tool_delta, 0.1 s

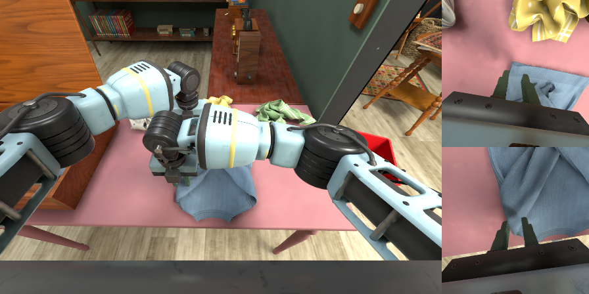R -115 479 245, -1 100 -1, 100 1 -1, 26. L -101 479 452, 1 100 0, 100 -1 -1, 26. Base. Head 0 52. Camera 536, 0 79 62, 100 0 0

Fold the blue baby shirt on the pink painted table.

R499498502500500500500 L499502502500500500500 B500500500
